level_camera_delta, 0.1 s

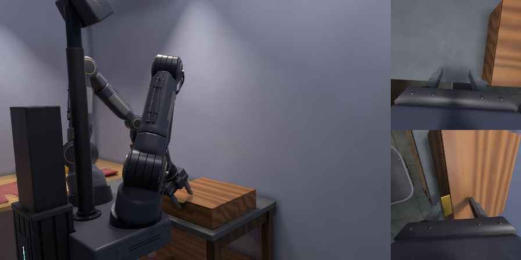R -57 409 1183, 37 85 37, 60 -53 61, 65. L -237 333 1419, 18 97 18, 71 0 -70, 64. Base. Camera 494, 0 12 99, 100 3 0

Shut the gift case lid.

R500501500 L501500499 B500500500
